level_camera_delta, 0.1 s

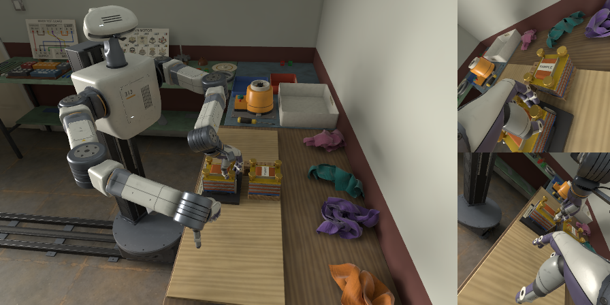R -88 665 514, 0 100 1, 11 -1 99, 96, tips 15 -10 123, 24 103 125, 6 105 125, -10 40 66, -21 39 60. L 0 673 756, 1 100 0, -70 0 -71, 30, tips 16 -24 124, 24 -69 125, 6 -70 125, -10 -41 66, -21 -39 59. Base. Camera 807, -1 61 79, 100 2 0

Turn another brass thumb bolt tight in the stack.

R499499501t500500500i500502500m500500500r500500500l500500500 L501499501500494500493t499496500i500505500m500505500r500500500l500500500 B500500500
